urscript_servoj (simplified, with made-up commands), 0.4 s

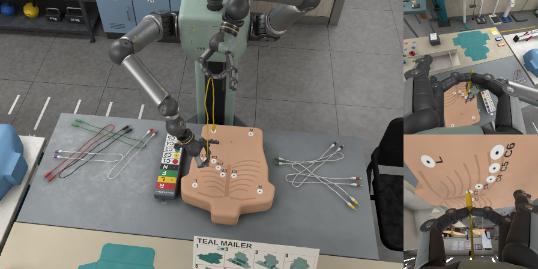R joints 113 21 -124 86 -30 29 -4, 627 16 177, 7 53 -84, -99 11 -1, 1, tips 0 -12 130, 23 84 142, 0 7 131, -23 87 141. L joints 150 23 -99 85 -69 16 -127, 609 25 639, 74 -30 -60, -36 -93 2, 0, tips 0 9 130, 23 -78 145, 0 -5 132, -23 -77 145. Torso joints 680. Base. Camera 1519 91 1571, -59 -7 -81, -9 100 -2
right: servoj([1.9681, 0.3604, -2.1718, 1.4973, -0.5206, 0.5112, -0.0712])
right: rq_move(253)
right: set_thumb([0.000, -0.012, 0.130])
right: set_index([0.023, 0.084, 0.142])
right: set_middle([0.000, 0.007, 0.131])
right: set_ring([-0.023, 0.087, 0.141])
left: servoj([2.6102, 0.3939, -1.7330, 1.4843, -1.1958, 0.2805, -2.2127])
left: rq_move(255)
left: set_thumb([0.000, 0.009, 0.130])
left: set_index([0.023, -0.078, 0.145])
left: set_middle([0.000, -0.005, 0.132])
left: set_ring([-0.023, -0.077, 0.145])
set_torso([0.680])
set_base([0.000, 0.000, 0.0000])

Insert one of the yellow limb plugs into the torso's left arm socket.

right: servoj([1.9128, 0.3887, -2.1643, 1.3802, -0.5426, 0.4803, 0.0075])
right: rq_move(255)
right: set_thumb([0.000, 0.002, 0.121])
right: set_index([0.023, 0.078, 0.145])
right: set_middle([0.000, -0.014, 0.116])
right: set_ring([-0.023, 0.083, 0.143])
left: servoj([2.5826, 0.4252, -1.7265, 1.5643, -1.1796, 0.2334, -2.1728])
left: set_thumb([0.000, 0.003, 0.126])
left: set_index([0.023, -0.077, 0.145])
left: set_middle([0.000, 0.006, 0.125])
set_base([0.000, 0.000, 0.0002])
